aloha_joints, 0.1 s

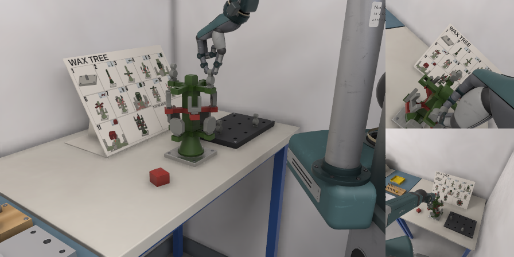R joints -50 -6 125 25 1, 331 350 1057, -2 0 -100, 66 75 -2, 2, tips 16 34 124, 16 58 125, 7 44 67. Torso joints 580. Base. Camera -572 439 1220, 94 -5 -34, -5 -100 1
[-0.875, -0.100, 2.174, 0.441, 0.025, 0.02, 0.016, 0.034, 0.124, 0.016, 0.058, 0.125, 0.007, 0.044, 0.067, 0.580, 0.000, 0.000, 0.000]

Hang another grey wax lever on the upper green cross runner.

[-0.874, -0.100, 2.174, 0.440, 0.025, 0.03, 0.015, 0.033, 0.124, 0.016, 0.059, 0.125, 0.007, 0.044, 0.067, 0.580, 0.000, 0.000, 0.000]
